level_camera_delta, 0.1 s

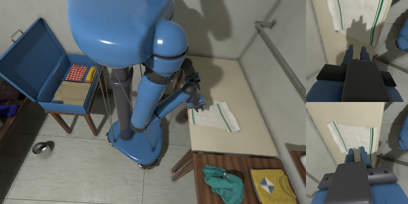R 377 781 523, 55 83 3, -83 55 -4, 22. L 385 780 700, 55 83 -8, -82 56 11, 25. Base. Camera 1215, 8 81 58, 99 -10 0

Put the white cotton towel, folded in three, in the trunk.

R534512498500505512518 L533513497502495513515 B500500500
